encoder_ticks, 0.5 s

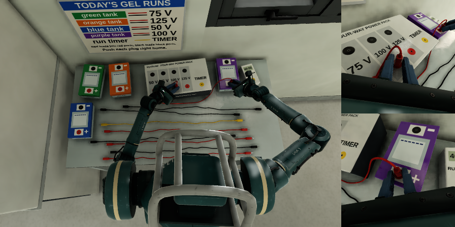R joints 69 61 -98 87 -91 18 -11, 577 -299 87, 61 39 -69, 53 -85 0, 19. L joints 18 8 -23 93 -138 49 -30, 556 12 107, 60 -65 -47, -73 -68 0, 19. Torso joints 455. Base. Camera 60 59 1193, 30 -1 -95, -3 -100 0
2833,2741,937,3033,1018,2249,1921,19,2249,2139,1782,3103,473,2605,1712,19,455,0,0,2048

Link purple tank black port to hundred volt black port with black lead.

2845,2774,939,3071,1009,2262,1932,21,2246,2159,1784,3147,465,2647,1731,21,455,0,0,2048
